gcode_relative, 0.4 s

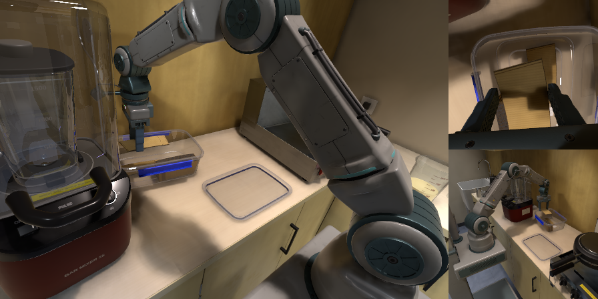R 657 144 129, 0 -1 -100, 99 -17 0, 61. Camera 60 392 504, 60 -62 -51, -64 -75 16

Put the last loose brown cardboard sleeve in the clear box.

G91 G1 X30.8 Y-7.0 Z-1.3 A0.4 B0.1 C-0.9 S58.0
